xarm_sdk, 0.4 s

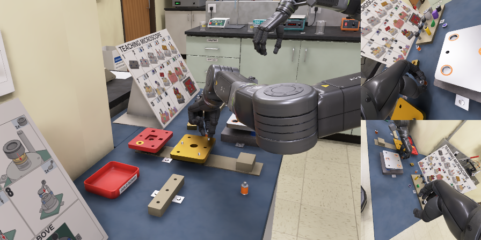R 415 -302 202, 0 1 -100, 71 71 0, 35, tips 15 22 124, 21 72 125, 4 73 125, -13 73 122, -27 75 109. L 527 82 23, 0 0 -100, -70 71 0, 10, tips 15 -33 124, 24 -58 125, 6 -58 125, -10 -40 66, -21 -39 59. Base. Camera 265 906 439, 36 -84 -40, -92 -38 -2
right.set_servo_cartesian([414.9, -302.1, 202.2, 179.7, -0.2, 135.1])
right.set_gripper_position(314)
right.move_thumb(15.0, 21.7, 124.1)
right.move_index(21.1, 71.7, 124.9)
right.move_middle(3.9, 72.6, 125.0)
right.move_ring(-12.5, 72.7, 121.5)
right.move_little(-27.4, 74.9, 109.3)
left.set_servo_cartesian([526.9, 81.8, 23.0, 179.9, -0.1, -135.2])
left.set_gripper_position(87)
left.move_thumb(14.9, -33.4, 124.3)
left.move_index(23.9, -58.3, 125.5)
left.move_middle(5.9, -58.1, 125.3)
left.move_ring(-9.8, -40.5, 66.0)
left.move_little(-21.3, -39.0, 59.5)
base.move(0.0, 0.0, 0.0)

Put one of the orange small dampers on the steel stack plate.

right.set_servo_cartesian([415.0, -302.0, 202.2, 179.7, -0.2, 135.1])
right.move_thumb(15.1, 21.6, 124.1)
right.move_index(21.1, 71.0, 124.9)
right.move_middle(3.9, 72.7, 125.0)
right.move_ring(-12.5, 72.2, 121.1)
right.move_little(-27.2, 74.9, 109.4)
left.set_servo_cartesian([526.6, 82.7, 25.8, 179.9, -0.1, -135.2])
left.set_gripper_position(0)
left.move_thumb(14.9, -37.3, 123.5)
left.move_index(23.8, -56.2, 124.8)
left.move_middle(5.9, -57.1, 125.1)
left.move_ring(-9.8, -40.5, 62.4)
left.move_little(-20.8, -39.5, 56.4)
base.move(0.0, -0.1, 0.0)
